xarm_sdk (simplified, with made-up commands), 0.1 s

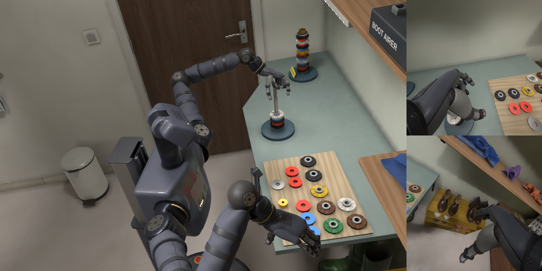R 459 -280 387, 0 0 -100, 100 0 0, 96, tips 15 -12 123, 21 106 124, 4 106 125, -13 107 122, -28 104 102. L 371 533 298, 19 -45 -88, -90 -44 3, 44, tips 15 -5 125, 15 -85 125, 6 -43 73, -10 -40 65, -21 -39 59. Camera 511 -873 1256, -28 73 -62, 96 21 -18
right.set_servo_cartesian([459.5, -280.0, 386.7, -180.0, 0.0, 90.0])
right.set_gripper_position(850)
right.move_thumb(15.0, -12.0, 123.1)
right.move_index(21.1, 105.6, 124.2)
right.move_middle(4.0, 106.3, 125.3)
right.move_ring(-12.5, 106.7, 121.6)
right.move_little(-28.1, 104.4, 102.2)
left.set_servo_cartesian([370.6, 532.9, 297.6, 178.1, -28.8, -63.3])
left.set_gripper_position(391)
left.move_thumb(15.2, -5.2, 124.6)
left.move_index(15.5, -85.2, 125.2)
left.move_middle(6.4, -43.5, 73.5)
left.move_ring(-9.7, -40.3, 65.4)
left.move_little(-21.3, -39.2, 58.8)

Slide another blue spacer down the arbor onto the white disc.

right.set_servo_cartesian([459.9, -279.7, 386.7, -180.0, 0.0, 90.0])
left.set_servo_cartesian([384.0, 487.1, 272.6, 178.1, -29.0, -68.9])
left.set_gripper_position(405)
left.move_thumb(15.2, -5.1, 124.6)
left.move_index(15.4, -87.8, 125.2)
left.move_middle(6.4, -43.5, 74.8)
left.move_ring(-9.8, -40.9, 65.4)
left.move_little(-21.5, -38.6, 59.2)
